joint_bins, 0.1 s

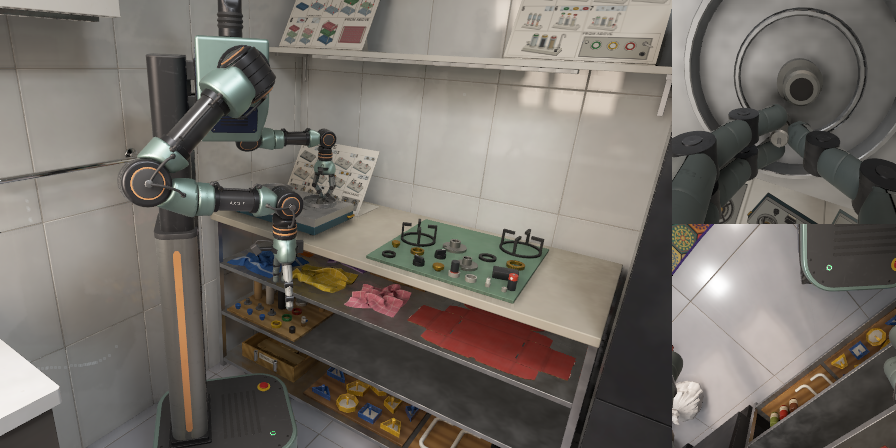R joints -52 19 135 12 -81 -77, 152 -276 868, 0 0 -100, 0 100 0, 126, tips 0 -75 146, 12 74 147, -12 74 147. L joints 6 38 83 38 -90 -35, 443 481 885, 0 0 -100, -86 50 0, 0, tips 0 10 146, 12 -6 148, -12 -6 147. Torso joints 837. Base. Camera -31 -1342 1446, 26 90 -34, 96 -26 5

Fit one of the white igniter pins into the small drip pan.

128 128 128 128 128 128 255 128 128 128 128 128 128 128 128 128 128 128 128 128 128 128 0 128 128 128 128 128 128 128 128 128 128 128 128 128
